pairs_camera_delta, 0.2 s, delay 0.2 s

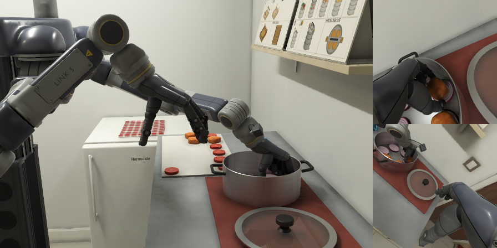R -29 28 769, 2 97 25, 98 -8 20, 96, tips 15 -12 123, 21 106 124, 4 106 125, -13 107 122, -28 104 102. L 255 171 1061, 5 99 9, -98 7 -18, 33, tips 15 -13 124, 15 -78 126, 6 -44 67, -10 -41 59, -22 -40 53. Base. Camera 490, -2 -97 -25

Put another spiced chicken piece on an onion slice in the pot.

R: position x=+0 y=+0 z=+0 thumb thumb_x=+0 thumb_y=+0 thumb_z=+0 | L: position x=+1 y=+13 z=+2 rotation rx=-0.1 ry=+0.0 rz=-0.1 grip=+1 thumb thumb_x=+0 thumb_y=+1 thumb_z=+0 index index_x=+0 index_y=-1 index_z=+0 middle middle_x=+0 middle_y=+0 middle_z=+0 ring ring_x=+0 ring_y=+0 ring_z=+0 little little_x=+0 little_y=+0 little_z=+0 | base forward=+0 left=+0 turn_left=+0.0
